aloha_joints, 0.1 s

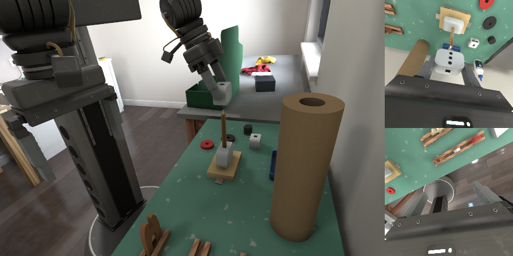R joints 83 41 -96 124 -84 -10 172, 416 -258 251, 0 0 -100, 0 -100 0, 110. L joints 98 -3 -124 114 -71 -25 40, 474 75 246, 40 9 -91, -23 97 0, 61. Torso joints 848. Base. Camera 727 -376 422, -55 69 -48, 81 57 -10
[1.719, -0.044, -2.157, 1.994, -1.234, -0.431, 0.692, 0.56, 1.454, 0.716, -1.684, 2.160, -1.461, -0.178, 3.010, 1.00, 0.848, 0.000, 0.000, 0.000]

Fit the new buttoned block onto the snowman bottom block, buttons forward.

[1.712, -0.052, -2.184, 1.983, -1.207, -0.442, 0.691, 0.47, 1.457, 0.716, -1.683, 2.164, -1.464, -0.175, 3.014, 1.00, 0.847, 0.000, 0.000, 0.000]
